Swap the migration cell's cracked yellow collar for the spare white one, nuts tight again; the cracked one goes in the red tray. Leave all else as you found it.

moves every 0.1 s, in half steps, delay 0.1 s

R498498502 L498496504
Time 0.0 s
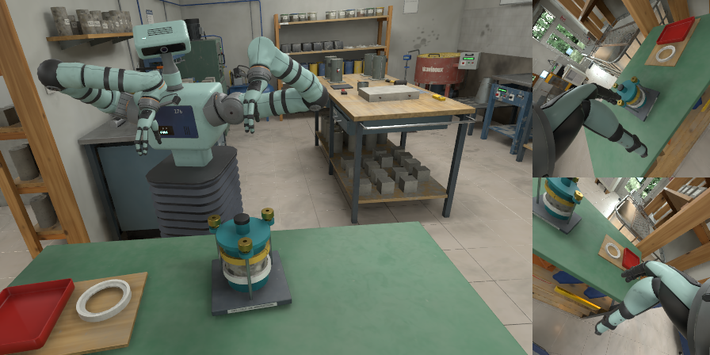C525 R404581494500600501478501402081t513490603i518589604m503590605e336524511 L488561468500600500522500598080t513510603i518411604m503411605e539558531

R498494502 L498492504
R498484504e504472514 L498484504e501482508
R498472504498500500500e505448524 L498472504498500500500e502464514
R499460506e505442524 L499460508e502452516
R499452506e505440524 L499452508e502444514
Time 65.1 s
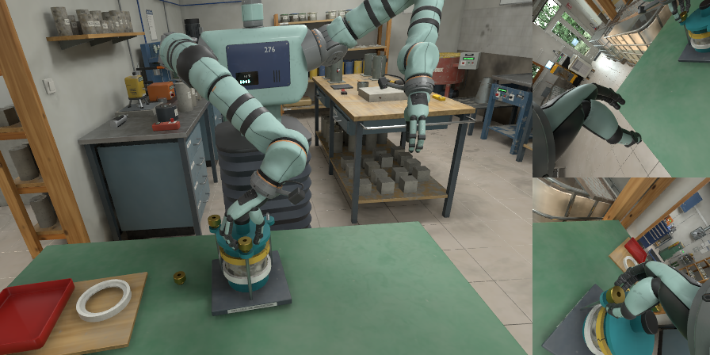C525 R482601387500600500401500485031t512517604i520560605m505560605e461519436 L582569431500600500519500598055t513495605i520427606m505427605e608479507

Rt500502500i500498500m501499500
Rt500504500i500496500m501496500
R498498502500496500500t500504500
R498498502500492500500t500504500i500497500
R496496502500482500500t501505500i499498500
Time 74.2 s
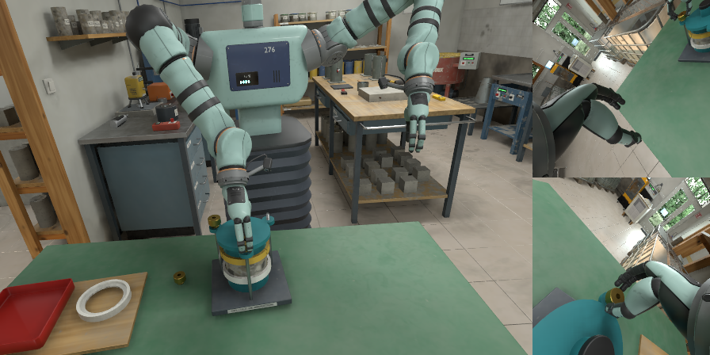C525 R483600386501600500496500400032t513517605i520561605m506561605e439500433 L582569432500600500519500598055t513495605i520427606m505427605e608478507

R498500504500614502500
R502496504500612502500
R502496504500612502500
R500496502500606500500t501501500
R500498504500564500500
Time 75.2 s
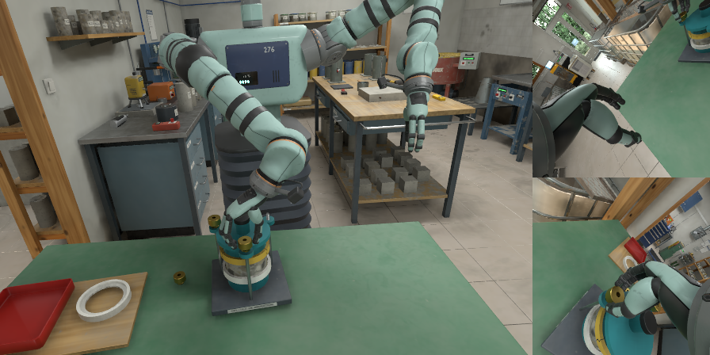C525 R482600387500600500401500485031t513517605i520561605m506561605e461518436 L581569432500600500519500598055t513495605i520427606m505427605e609479508

R498498502500492500500t500505500
R498496500500482500500t500507498i500498499m499498499
R496496500500446500500t501519494i499492498m499493497e481460492
R494498501500408500500t503529488i498486495m499487494
R494496503500392500500t503529488
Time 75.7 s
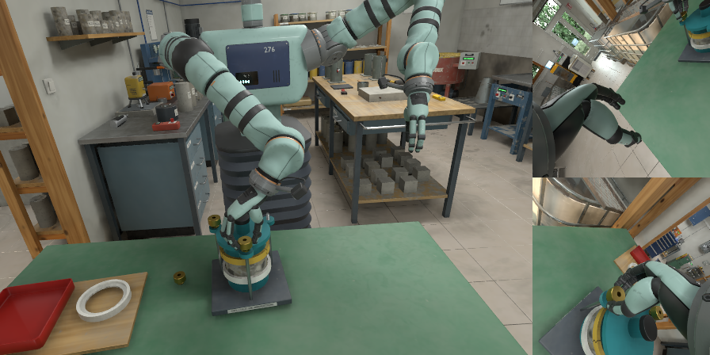C525 R482600387500600500411500455023t513521604i520557605m505557605e455510435 L582569432500600500519500598055t513495605i520427606m505427605e609479507

R494496503502388500500t503529488i499486496m500488495
R494496501502388500500e402490485
R496496500500388500500t501527489m500489495
R496496500500388498500t500523491i498489496m500490496
R496496500502390498500t499520493i498491497m500492497e422498503
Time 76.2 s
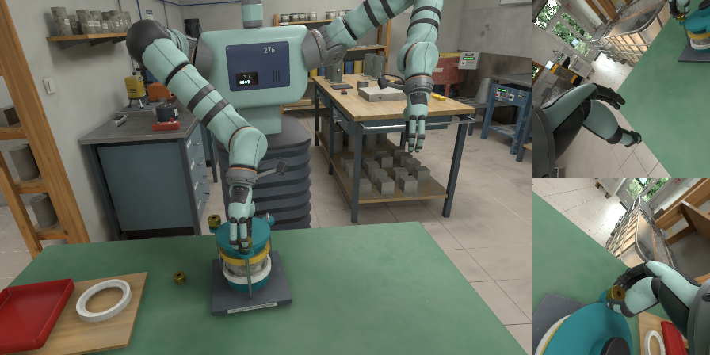C525 R482600387499600500486500401021t514523604i521557605m505557604e436505432 L581569432500600500519500598055t513495605i520427606m505427605e609479507

R498498500502390500500t499517495i498492498m501494498
R498498500500388500500t498516495
R498496500500388498500
R498496500500388498500e546498497
R500496500500388498500t500517495e523540491
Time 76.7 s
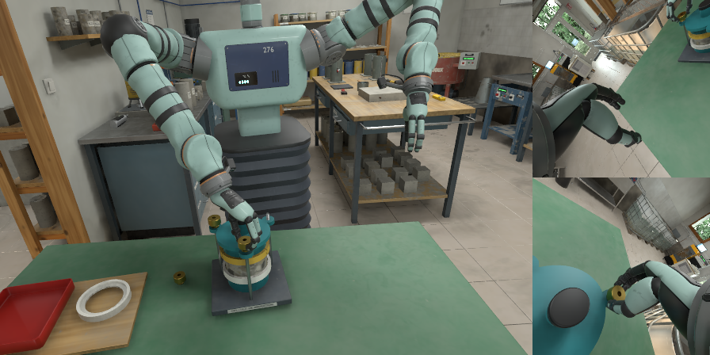C525 R482600387500600500580500440023t513522604i520558605m505558605e429501433 L581569432500600500519500598055t513495605i520427606m505427605e609479507

R500498502502388500500t502519494e517566490
R498496500500388502500e521594491
R498496500500396502500e540606499
R496494502502438502500
R498490504t502519494i499491497m499492497
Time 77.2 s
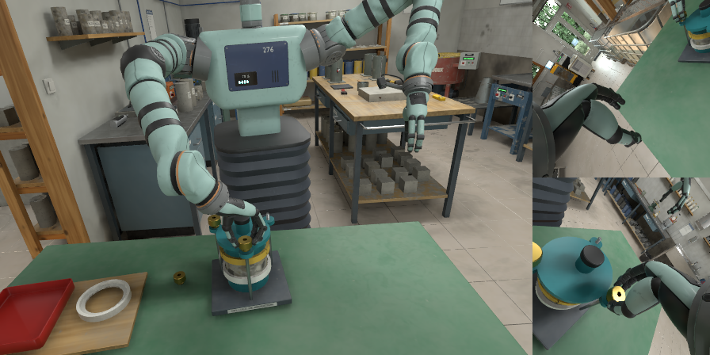C525 R482600387500600500589500545023t512522604i520557605m506558605e437521432 L581569431500600500519500598055t513495605i520427606m505427605e609479508

Rt502520494
Ri498490497m500491497
Rt503521493
R498496502
R498492502
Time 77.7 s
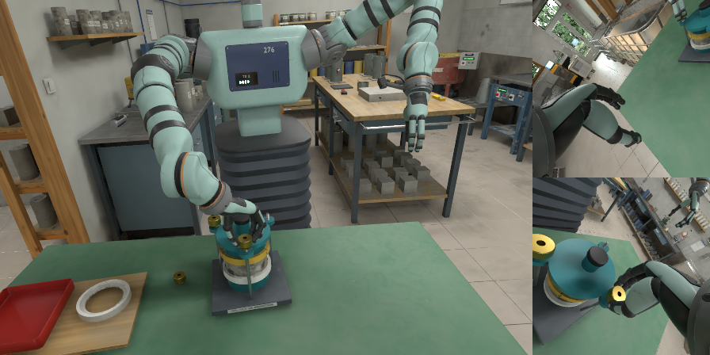C525 R482599387500600501588500548022t512522604i520557605m505558605e438521432 L581569432500600500519500598055t513495605i520427606m505427605e609479508

R498468502
R493446507498498500500
R461450531500492500500
R430464557500486500500
R412480571500484500500
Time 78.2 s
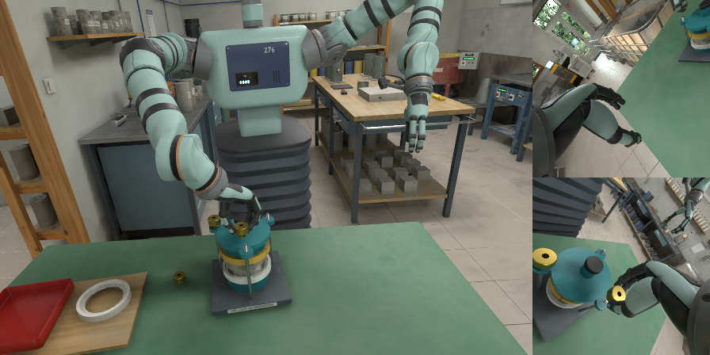C525 R477590391500600499586501552022t513522604i520557605m505558605e426507432 L582569431500600500519500598055t513495605i520427606m505427605e609479508

R404492576502484500500
R402496576504482500500e407480527
R404498576504482500500
R404504576502482500500e416490538
R408514573502482502500e424500539
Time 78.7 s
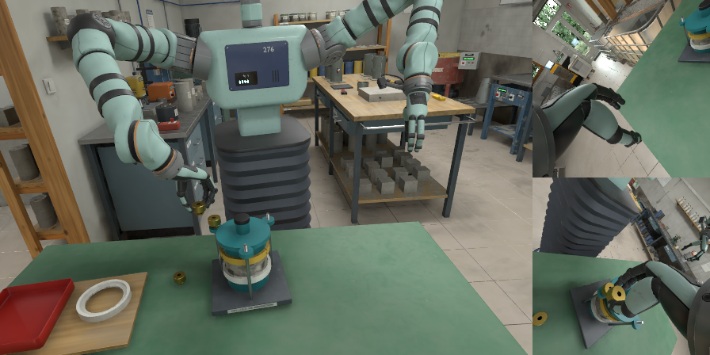C525 R451589411501600499576500564022t513522604i520557605m505558605e401499441 L581569432500600500519500598055t513495605i520427606m505427605e609479507

R423546561502482502500
R439578545502482502500
R457600527502484502500
R471610513502484500500
R479610509500484500500
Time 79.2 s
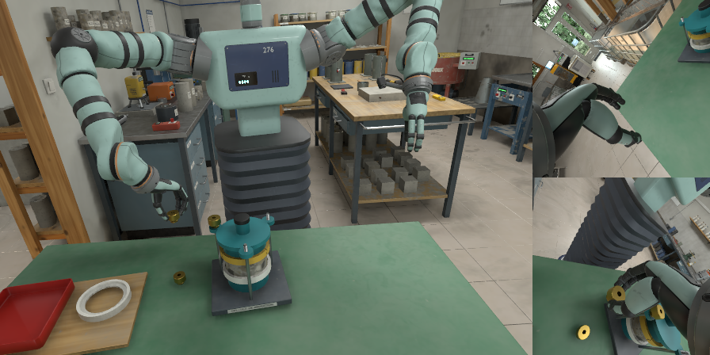C525 R435605422500600500566500575022t513522604i520558605m505558605e394508443 L581569432500600500519500598055t513495605i520427606m505427605e609479507

R483604510498488500500t501520494
R489588509498494500500
R493574507
R496556504
R500538502t502518494i499490497m500492497
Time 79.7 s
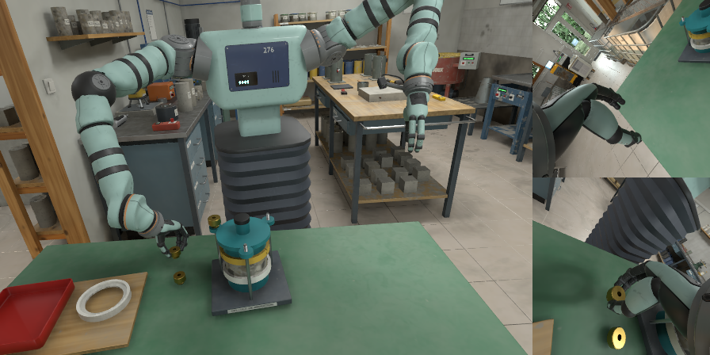C525 R431634424501600501559499581023t512522604i520557605m505558605e401533440 L581569432500600500519500598055t513495605i520427606m505427605e609479508

R500522500t502517494i499491497
R500512500
hold
Rt502521493i498489497m500490496
R498498502t502524491i498487496m499489496
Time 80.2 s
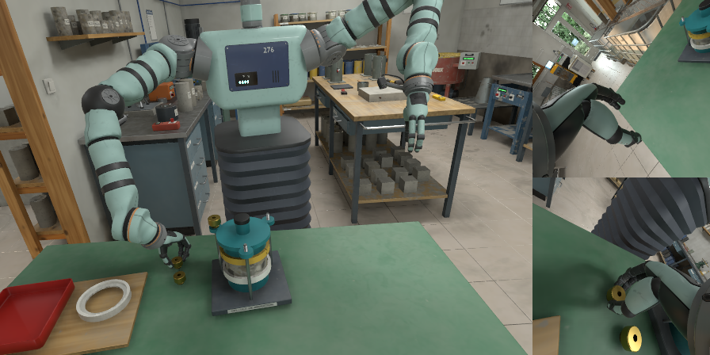C525 R431639424500600500559499581023t513522604i520557605m505557605e402536441 L581569431500600500519500598055t513495605i520427606m505427605e609479507

Rt503525490
hold
Rt502524491
R500498502t501513497i499493499m501494498
Rt500499500i500499500m501500500
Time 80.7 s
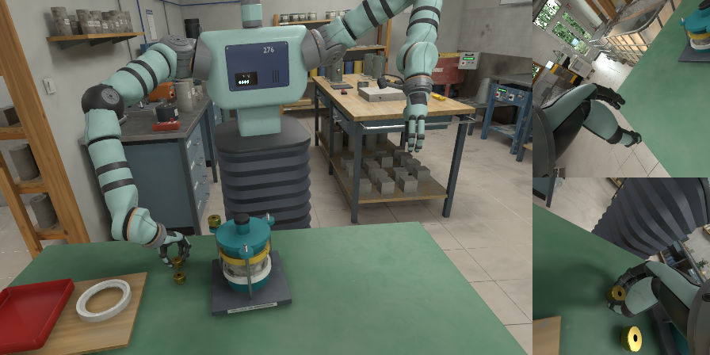C525 R431640424500600500559500581022t513523604i520557605m504557605e402536441 L581569432500600500519500598055t513495605i520427606m505427605e609479507

Rt500499500i500501500m500501500
Rt500499500i500502500m500502500
Rt500499500i500502500m500502500
Rt500498500i500503500m500503500
Rt500490500i500509500m500508500
Rt500486500i500513500m500512500
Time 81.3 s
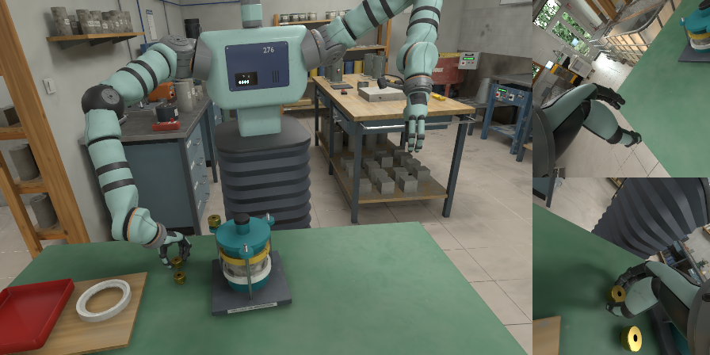C525 R431640424500600500559500581033t513517604i520563605m505562605e402536441 L581569432500600500519500598055t513495605i520427606m505427605e609479507

Ri500509500
Rt500494500i500505500
hold
hold
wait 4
R500484502
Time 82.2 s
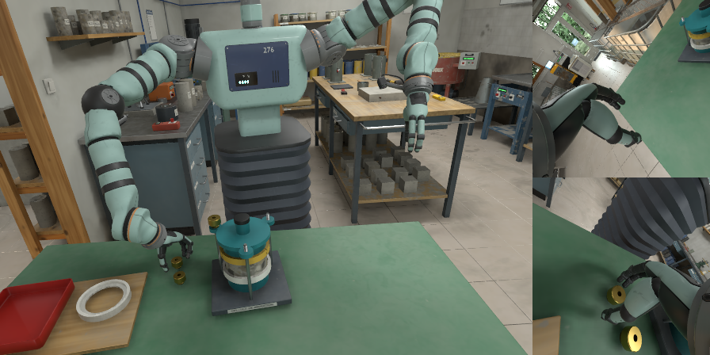C525 R431640424500600500559500581053t513506604i520572605m505572605e402536441 L581569432500600500519500598055t513495605i520427606m505427605e609479507

R500462502
R500446502500514500500
R500444502500542500500e461448511
R504438502500568500500
R508426499500588500500
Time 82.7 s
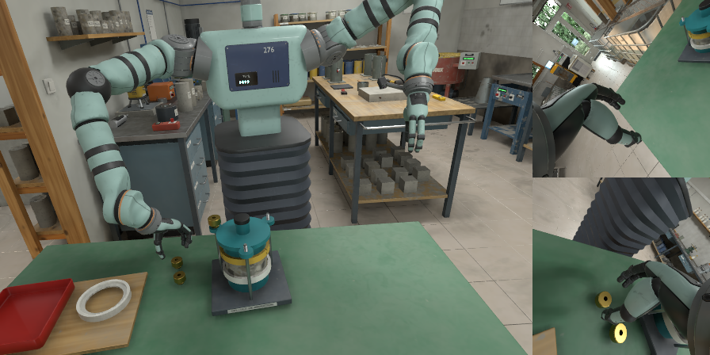C525 R431626424499600500580501559053t513506604i520572605m505572605e393523443 L581569431500600500519500598055t513495605i520427606m505427605e609479507

R512418497500598498500
R514416496500602498500
R517416494500604498500
R521416493500604498500
R531420490500602498500
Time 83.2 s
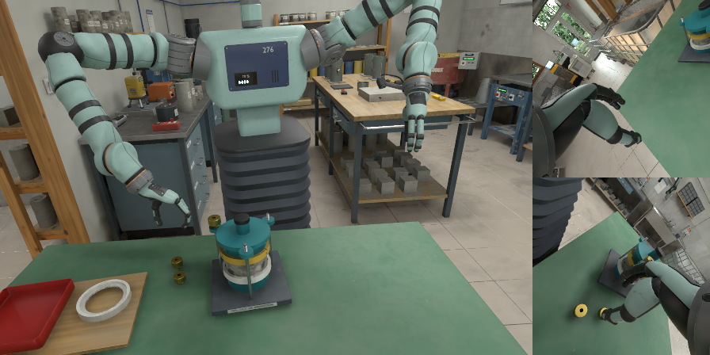C525 R435604422499600500594501466053t513506604i520572605m505572605e380502455 L581569432500600500519500598055t513495605i520427606m505427605e609479507

R546432482500602496500e525442493
R560450477498602498500e529484476
R567472474500602502500e539526455
R570488476500598502500e567540434
R570496476500592500500e602528424
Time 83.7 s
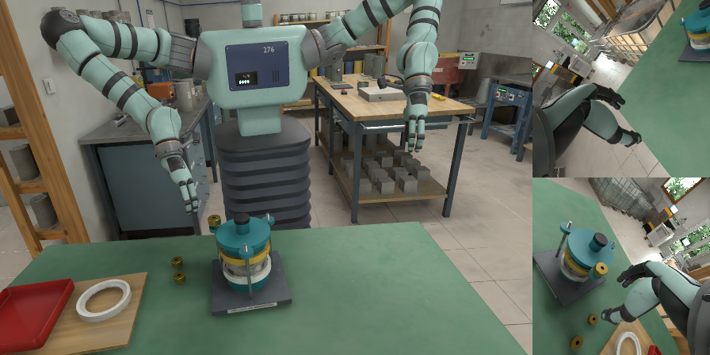C525 R452593416500600501524501403053t513506604i520572605m505572605e391499446 L581569432500600500519500598055t513495605i520427606m505427605e608479507

R562498479498578500500
R548500484496556500500
R531500492498534500500
R514498498498516500500
R502498502
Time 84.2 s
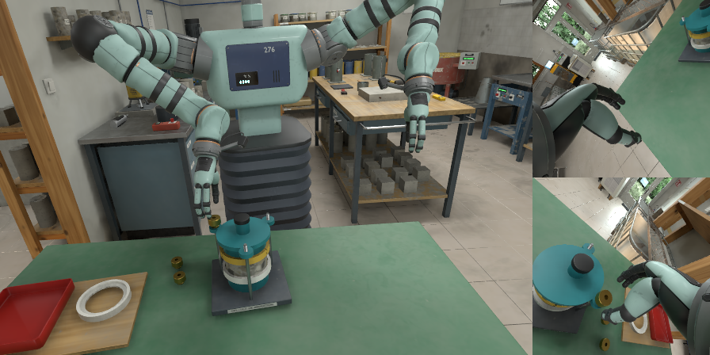C525 R463593412500600500477500403053t513506604i520572605m505572605e410501436 L582569431500600500519500598055t513495605i520427606m505427605e609479507

R498500502500500500500
R498500500
hold
hold
hold
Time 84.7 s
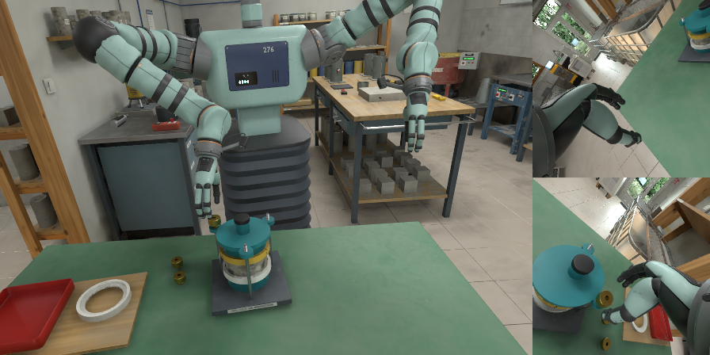C525 R462593412500600500477500403053t513506604i520572605m505572605e411502436 L581569432500600500519500598055t513495605i520427606m505427605e609479507

hold
R498514502t500507500i500494500m500495500
R496532500t500512500i500488500m500489500
R496532500t500513500i500488500m500488500
R498526502t500511500i500488500m500489500
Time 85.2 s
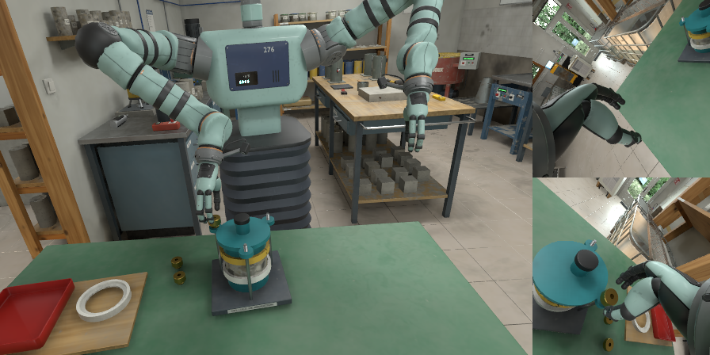C525 R462599411500600500477500403034t513516604i520563605m505563605e411506435 L582569432500600500519500598055t513495605i520427606m505427605e609479507

R498516502t500509500i500495500m500491500
R498506502t500499500i500495500m500496500
Rt500499500i500499500
Rt501512497i499493499m500496499
Rt502525492i498488496m500490496
Rt503532487i498483494m500486494
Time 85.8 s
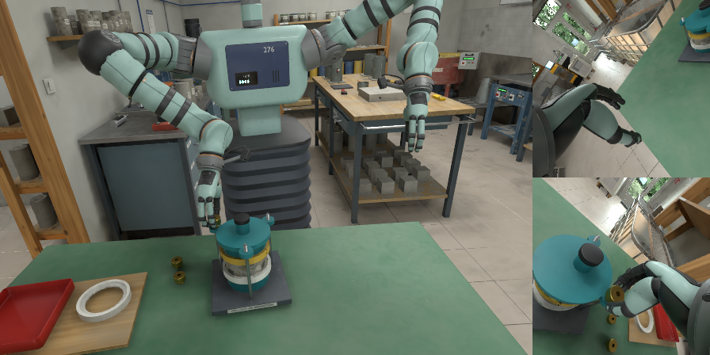C525 R462601412500600500477500403023t513520604i520557606m505556605e412508435 L582569432500600500519500598055t513495605i520427606m505427605e609479507

hold
Rt504532487i497482494m499486494
Rt504531487
hold
R498498500500492500500
R498498500500482500500
R498498500500464500500t504530488i499483495m501488495e477494509
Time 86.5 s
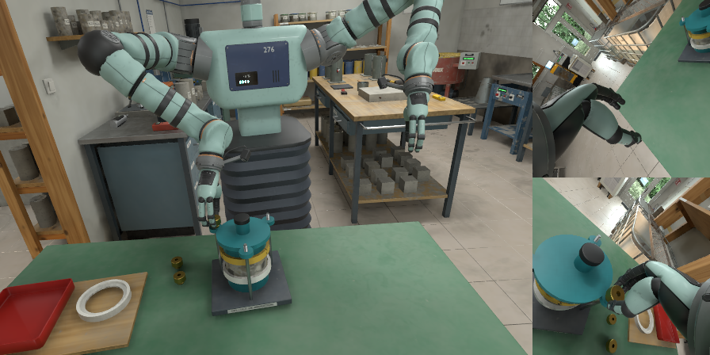C525 R462601412500600500480500402021t512521604i519556605m504554604e411508435 L582569432500600500519500598055t513495605i520427606m505427605e609479507

R498498500500444500500t502529488
R498498500500430500500t500528489i498484495m501489496e454486520
R502498500500422498500t497527490i497485495m500491496
R504498502500418500500t493525491i498485495m500492497e468482518
R502498502500422500500t492523492m501494497
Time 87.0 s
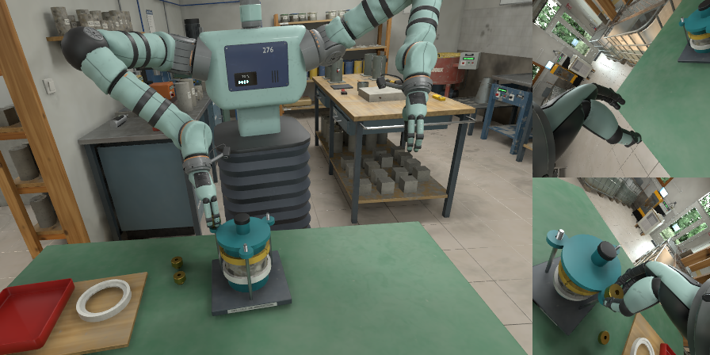C525 R462601411500600500540500409020t520522604i519557606m504552604e400504440 L581569432500600500519500598055t513495605i520427606m505427605e608479507

R502498502502452500500t491523492i499486495
Rt495522493i498487496
R498498500500498500500t499521493i498488496
R496498500i498489497
R496498500500496500500t502516496i498492498m500493498
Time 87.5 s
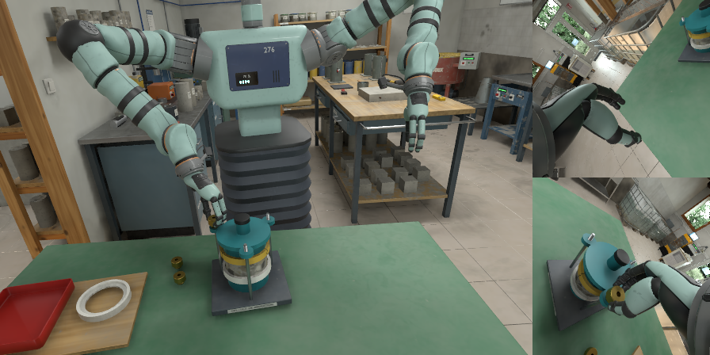C525 R463601411500600500566500424021t510521604i521555605m505555605e399503441 L582569432500600500519500598055t513495605i520427606m505427605e609479507

R498498502500478500500t500505499i499497499m500497499
R498498502500454500500t499500500i499500500m500499500
R500498502500424500500i500499500
R500498504500402500500t499501500m500499500
R498498502502394500500t503508499i498497499m500498499e532504484
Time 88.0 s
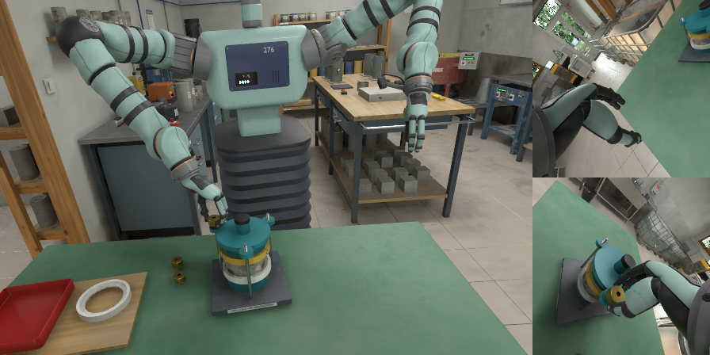C525 R463601411500600499592500461025t510519605i521557606m505556605e402500440 L581569432500600500519500598055t513495605i520427606m505427605e609479507

R496498502502392500500t503514497i498494498m500495498
R496498502500390502500t503520495i498492498m500492497
R498498502500390502500i498490498m500491497
R498498502502392502500t501519494i498489497m500490496e565538474
R498498504500392502500t501517495
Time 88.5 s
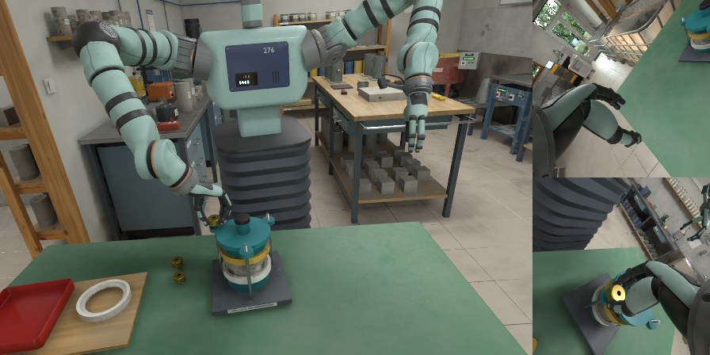C525 R463601411500600500580500560022t512522604i520558606m505557605e415507434 L582569431500600500519500598055t513495605i520427606m505427605e609479508

R498498502500392500500t500515495i499491497m500492497
R498498502500392502500t501514496e579526489
R498496502500394502500t501513496i499492498
R496496502500394502500t502515496e568506498
R496496502500392500500t502517495i498491498m500491497
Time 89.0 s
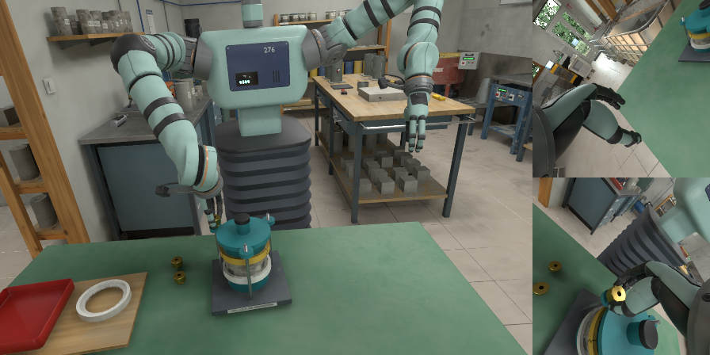C525 R463601412500600500488500599022t511522604i521557605m505557605e435511431 L582569432500600500519500598055t513495605i520427606m505427605e609479508

R498496502500392500500
R496496500498392502500e539482503
R496496500498392502500t502516496
R496496500500392500500
R496496500500392500500t502515496i499492498m500492497
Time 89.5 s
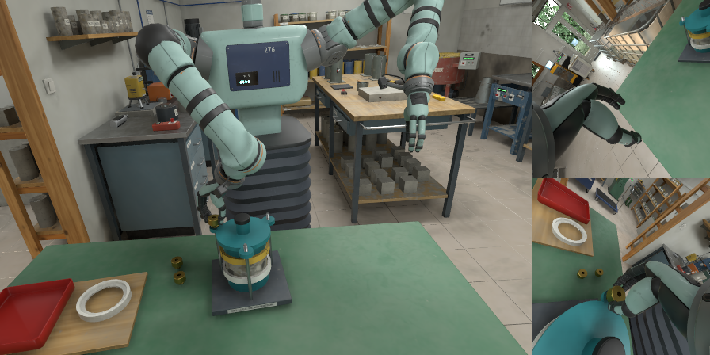C525 R463601412500600500408500539022t510521604i520556605m505556605e445504433 L582569432500600500519500598055t513495605i520427606m505427605e609479507

R498496500500392500500t502514496i499493498
R498496500500402500500t502514497i500494499m500494498e495472505
R498496500500440500500t502512497i499495499
Rt501512497
R498496500500498500500t501511497m501495498
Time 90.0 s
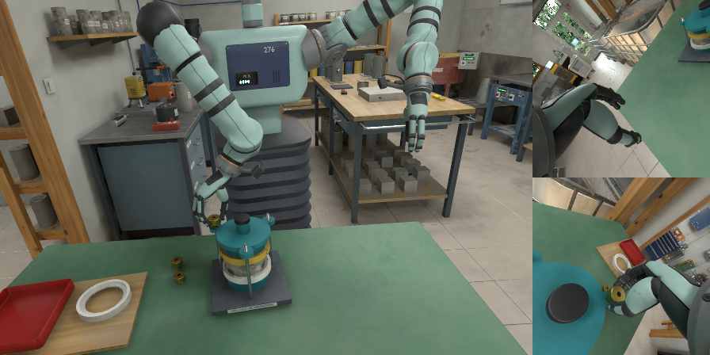C525 R463601412500600500408500461023t511521605i520556606m504556605e445497434 L581569432500600500519500598055t513495605i520427606m505427605e608479507

Rt501511498i500496499
Rt501508499i500497499m500497499
Rt500503500i500499500m500499500
R498496500498512500500t500499500i499500500m499500500
R498498500498552500500t500499500i499501500m500501500
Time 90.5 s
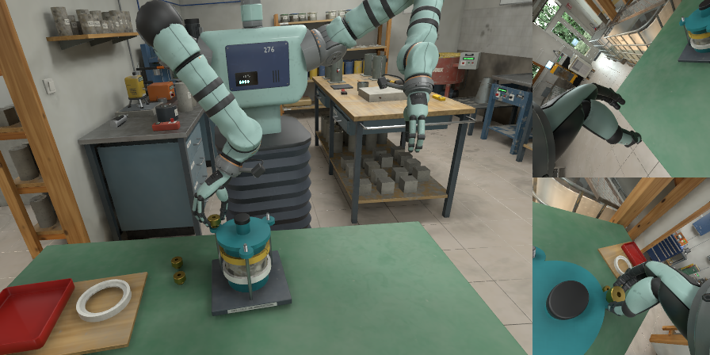C525 R463601412500600500408500462024t510520605i521557606m505557606e445497434 L582569432500600500519500598055t513495605i520427606m505427605e609479507

R496498500500592500500t501498500i500502500m500502500
R496498502500608498500t501498500i500503500m500502500
R498498502500612498500t501497500i500504500m500503500
R498498502500612498500
R498498504500610500500t500499500i500502500
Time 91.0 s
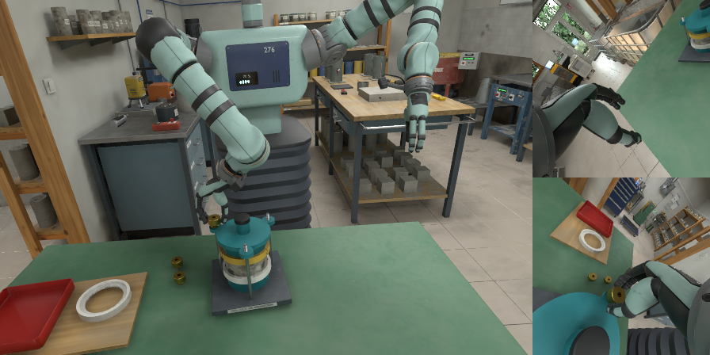C525 R463601411500600500413500549031t510517605i520560606m505561606e441508432 L582569431500600500519500598055t513495605i520427606m505427605e609479507

R496498504500610500500
R496498502500610498500t501501500
R496500502500610498500t502501500
R496500502500610498500
R494498503498610498500m501500500
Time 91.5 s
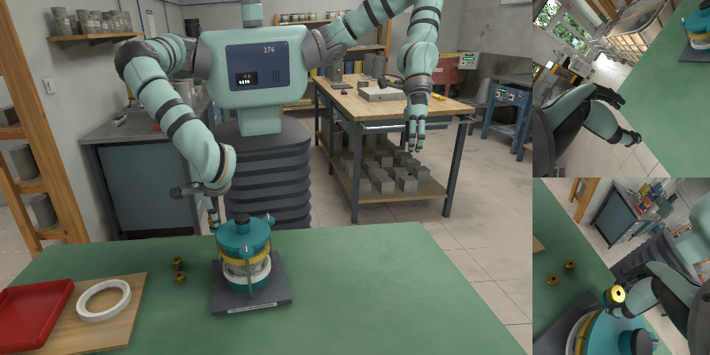C525 R463601411500600500490500600032t511516605i520562606m505561606e429515431 L582569432500600500519500598055t513495605i520427606m505427605e609479508

R496498502498610498500t501501500
R496498504500610498500
R496498504500610498500i500499500
R498498502498610498500
R500496502498612498500
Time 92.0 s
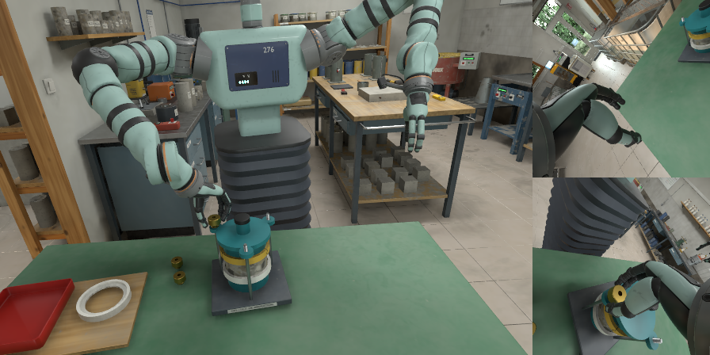C525 R462601411499600500588501548031t512517605i520561606m506561606e399515439 L581569432500600500519500598055t513495605i520427606m505427605e609479507

R500496504498612498500e472446519
R505496505498610498500
R509496507500608496500
R504492504498610496500e622408474
R498492496496612500500e595450483
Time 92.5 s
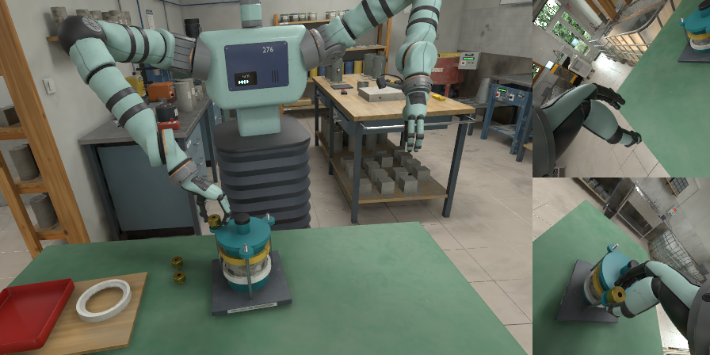C525 R464601412502600502584500446032t512517605i520561606m506561606e412493438 L581569432500600500519500598055t513495605i520427606m505427605e608479507

R494496499496612504500e551496488
R492496503496612504500t501503499e511534489
R493498507498602504500e490556487
R493498509500560504500t501504499e491542491
R497498506500520504500t501503499
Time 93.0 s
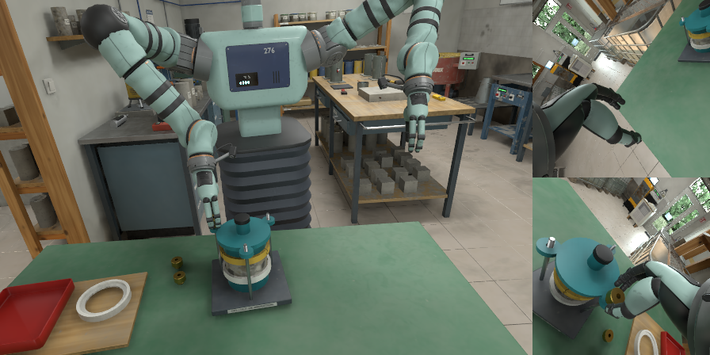C525 R463601411501600500500500400031t513517604i520561606m506561606e415500435 L581569432500600500519500598055t513495605i520427606m505427605e609479507

Rt500501500
Rt500499500
Rt500499501
hold
Rt500504500i500495499m500495499
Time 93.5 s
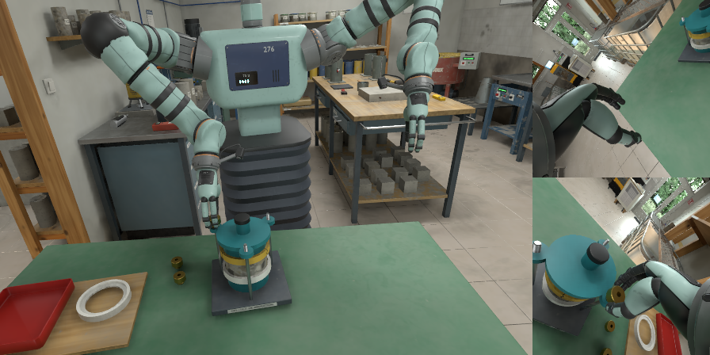C525 R463601412500600500496500400031t513517604i520561606m506561606e416500435 L582569432500600500519500598055t513495605i520427606m505427605e609479507

R498498500500498498500t500501500i500497500m500498500e490506501
R498498500500494498500t501510498i499494499m500495498e480512504
R498498502500490500500t502520494i499490497m499491496e478516505
R498498502500466500500t503531488i498485495m499486494e453518512
R498496500500426500500t503531487i498484494m499486494
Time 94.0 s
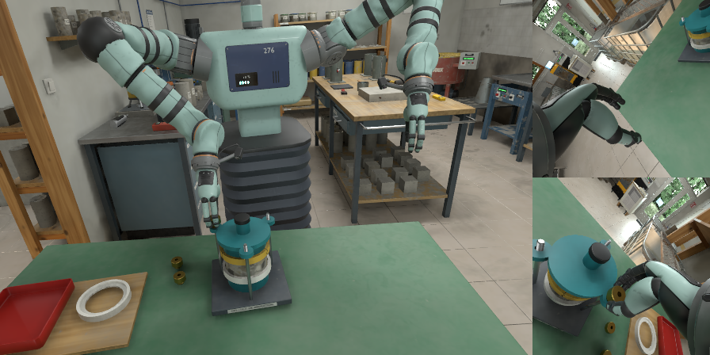C525 R463601412500600500500500400023t513521604i520556605m505557604e412502435 L582569432500600500519500598055t513495605i520427606m505427605e608479507

R498496500500398498500t503531487m500486494
R498496500500390498500t503530488i498485495m500487495
R498496500498388500500t502527490i498487496m500489496
R500496500500388500500t501522492i498489497m500491497
R500496500502388500500t500518495i498491498m500493498
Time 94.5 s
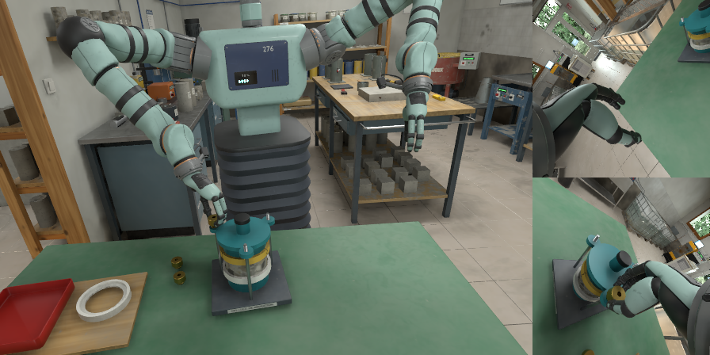C525 R463601412500600500585500447021t513522604i520556605m505556604e401500440 L581569432500600500519500598055t513495605i520427606m505427605e609479507

R498496500500390500500t500515496i499493498m500494498e519520488
R498496500500390500500t500513497m500495499
R498498500500390502500t499511497i499495499m501496499
R498498500500390502500t499509498i499495499m501496499
R498496500502390502500i499494499
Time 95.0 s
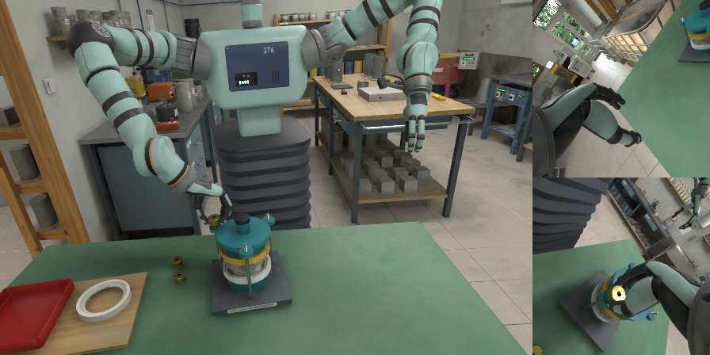C525 R463601412500600499588500548023t513522604i520557605m505557605e411506435 L581569432500600500519500598055t513495605i520427606m505427605e608479507

R498496500502390502500t499512497i499492498m500494498
R498498502500390500500t500513496m500492497
R498498502500390500500
R498496500498388502500t500513497m500493498e580512495
R498496502498388502500t501515496i499491498m499492498
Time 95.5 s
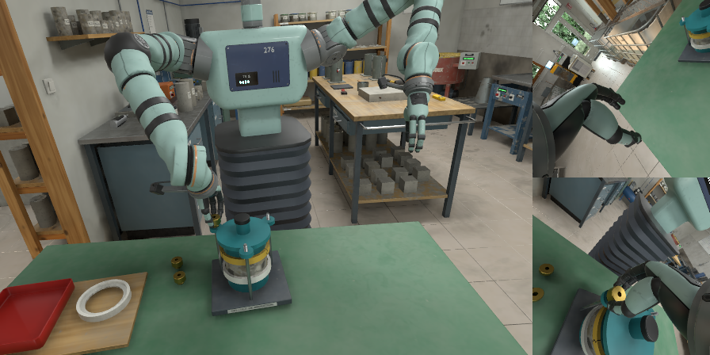C525 R463601412501600500502500600023t512522604i520556605m506558605e432511431 L582569431500600500519500598055t513495605i520427606m505427605e609479507

R498496502498390502500t502518495i499490497m499491497e558494499
R500496500498390502500t502518495
R498496500500388502500t501516495i498492497m500493497
R498496500500388502500t501514496i498493498
R498496502498390502500t501513496m501494498e517464508
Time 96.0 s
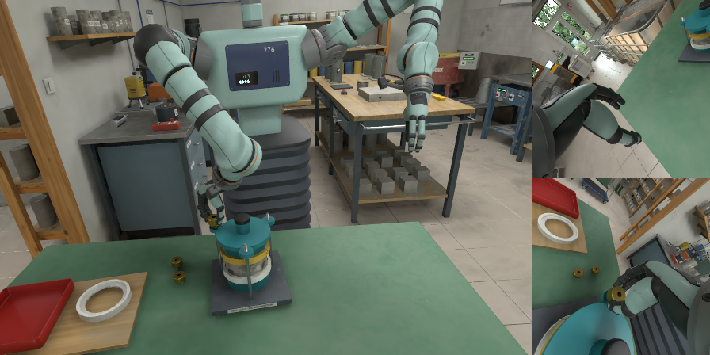C525 R463601412501600500419500559022t512521604i520555605m505557605e443506432 L582569432500600500519500598055t513495605i520427606m505427605e609479507

R498496502498390500500t501515496i499492498m501493498
R498496500500390500500t502518495
R498494500500418502500i499491497m500492497
R498496502500462500500
R498496502500492500500t501517495i499492498
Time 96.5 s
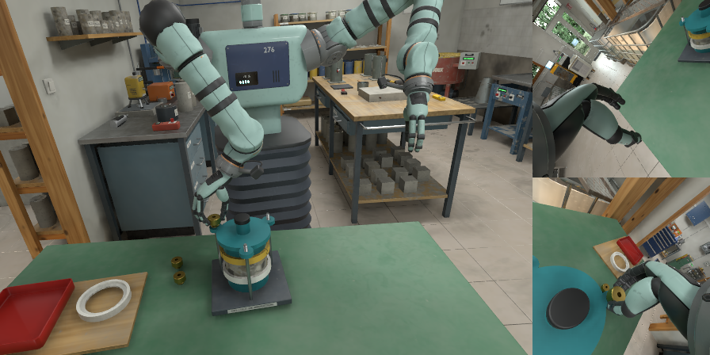C525 R463601412500600500406500465023t512521604i520555605m506557605e447496435 L582569432500600500519500598055t513495605i520427606m505427605e608479507

hold
hold
Rt501508498i499496499m500496499
R496496500500510500500t501500500i500500499m500499500
R496496500500550500500t500499500i500501500m500501500
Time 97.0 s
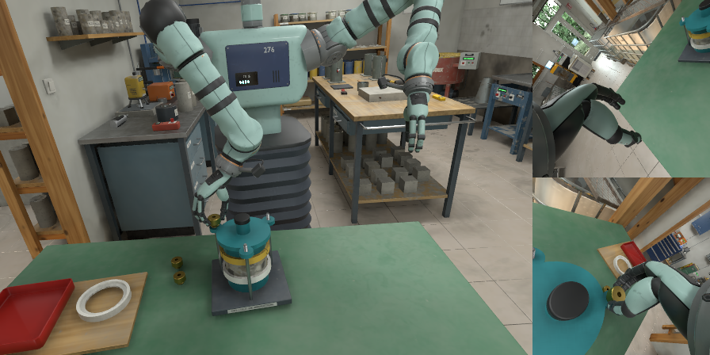C525 R463601412500600500407500462023t512521604i520556605m506557605e447496435 L582569432500600500519500598055t513495605i520427606m505427605e609479507

R498496500498590498500t500499500i500502500m500502500e489540489
R498498502500606498500t501499500i500503500m500503500
R496500502500610500500t501498500
R496500502500610500500
R496498502500610498500t500499500i500502500
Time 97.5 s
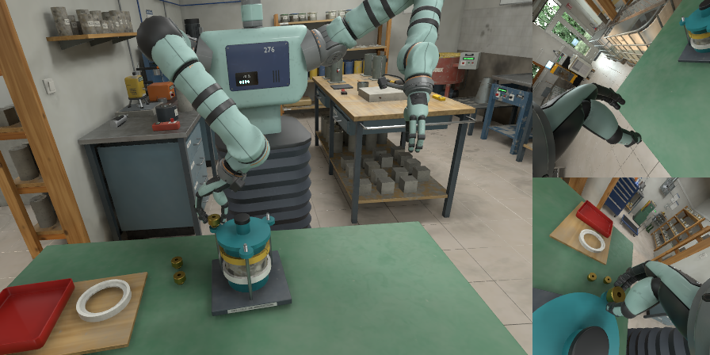C525 R463601411500600500408500539029t512518604i521559605m506560605e444505433 L582569431500600500519500598055t513495605i520427606m505427605e608479507

R496498504500610498500
R496498504500610498500
R496498502500610498500
R496498500500610500500
R496498502500610500500
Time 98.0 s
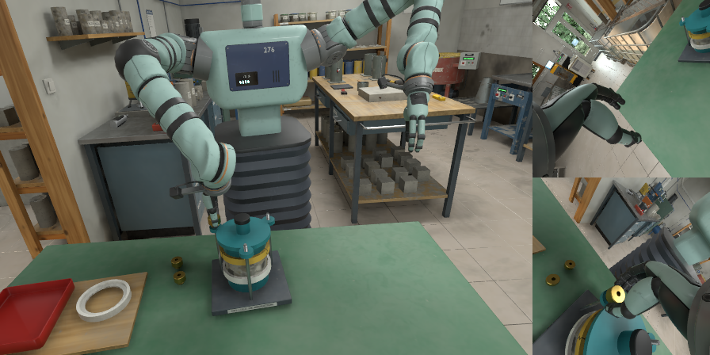C525 R463601412500600500490500600031t513517604i521561605m506561605e429514431 L582569432500600500519500598055t513495605i520427606m505427605e609479507

R496498502498610498500
R496498502498610498500i499500500e405494527
R498498504498610498500
R498498504498612498500
R498498504498612498500
